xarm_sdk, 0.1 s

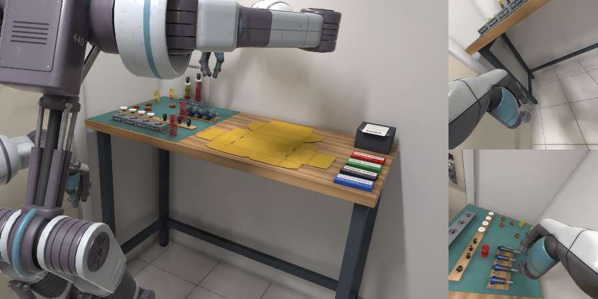R 806 -141 1043, -10 5 -99, 55 84 -1, 24, tips 21 36 153, 34 80 155, 9 80 154. L 274 169 688, 0 0 -100, -100 0 0, 20, tips 22 -38 153, 30 -78 154, 6 -78 154. Base. Camera -753 -479 1333, 92 16 -36, 19 -98 6
right.set_servo_cartesian([805.6, -140.7, 1042.5, -179.4, -6.4, 146.8])
right.set_gripper_position(170)
right.move_thumb(21.5, 36.0, 153.0)
right.move_index(33.9, 80.2, 154.8)
right.move_middle(8.6, 80.4, 154.1)
left.set_servo_cartesian([274.1, 169.4, 688.0, -180.0, 0.1, -89.8])
left.set_gripper_position(141)
left.move_thumb(21.5, -38.0, 153.3)
left.move_index(29.7, -77.7, 154.4)
left.move_middle(6.0, -78.4, 154.3)
base.move(0.0, 0.0, 0.0)

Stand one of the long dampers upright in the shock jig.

right.set_servo_cartesian([822.2, -110.4, 1007.6, -179.5, -6.6, 152.4])
right.set_gripper_position(172)
right.move_thumb(21.3, 35.4, 153.2)
right.move_index(33.4, 80.5, 154.7)
right.move_middle(8.6, 80.6, 154.1)
left.set_servo_cartesian([273.5, 169.0, 688.4, -179.9, 0.1, -89.8])
left.set_gripper_position(144)
left.move_thumb(21.7, -37.7, 153.4)
left.move_index(29.7, -78.4, 154.5)
left.move_middle(6.0, -78.8, 154.4)
base.move(0.2, 0.1, 0.0)
